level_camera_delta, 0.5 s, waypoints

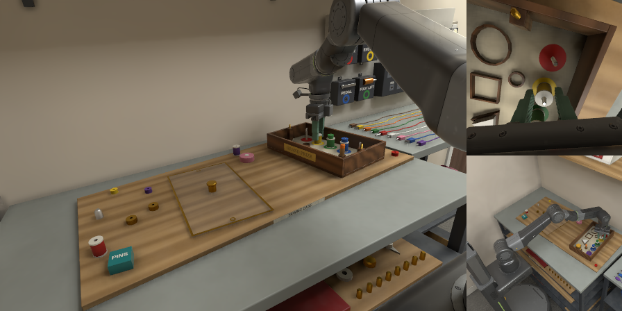R 280 328 933, 0 100 0, 64 1 77, 33. Base. Camera 381, -3 38 93, 100 9 0

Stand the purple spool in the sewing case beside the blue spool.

R461445497502500501506 B500500500
